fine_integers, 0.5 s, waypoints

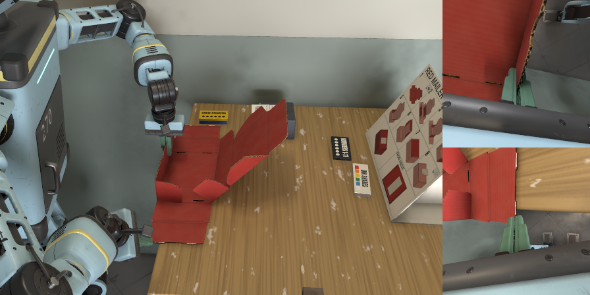R 284 -141 35, 43 51 -75, 12 -85 -51, 0. L 330 229 40, 0 2 -100, -99 15 0, 3. Base. Camera 412 -1010 917, 6 82 -58, 100 -8 -1
28449,-14140,3546,-25166,94,-6193,0,33025,22914,3966,-20395,23769,186,254,0,0,0

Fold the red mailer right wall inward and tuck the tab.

29090,-11536,-1336,-24226,-202,-5947,500,33008,23014,3660,-20439,23760,172,0,-26,-30,1
